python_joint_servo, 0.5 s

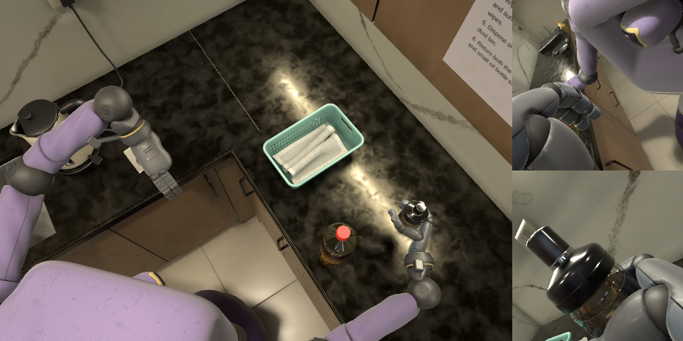R joints 21 27 42 81 85 -61 23, 542 -545 145, 64 77 -5, 77 -64 -1, 20, tips 17 16 106, 26 51 104, 7 51 104. L joints 96 12 -59 76 115 -100 -53, 450 14 294, 0 0 -100, 60 80 0, 83, tips 17 11 104, 26 -92 107, 7 -92 107. Torso joints 331. Camera 203 -341 1108, 35 17 -92, 24 -97 -8
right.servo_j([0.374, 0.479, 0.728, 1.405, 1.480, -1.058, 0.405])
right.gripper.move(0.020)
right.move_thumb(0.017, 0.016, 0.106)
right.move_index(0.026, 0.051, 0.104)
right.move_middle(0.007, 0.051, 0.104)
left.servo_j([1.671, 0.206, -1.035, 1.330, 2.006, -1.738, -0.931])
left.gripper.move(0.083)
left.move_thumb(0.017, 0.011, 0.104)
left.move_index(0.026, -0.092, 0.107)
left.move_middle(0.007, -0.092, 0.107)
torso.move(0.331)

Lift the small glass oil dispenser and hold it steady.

right.servo_j([0.086, 0.433, 0.934, 1.641, 1.719, -1.330, 0.383])
right.gripper.move(0.005)
right.move_thumb(0.018, 0.036, 0.103)
right.move_index(0.026, 0.033, 0.095)
right.move_middle(0.007, 0.043, 0.101)
left.servo_j([1.697, 0.181, -1.113, 1.263, 2.079, -1.781, -1.127])
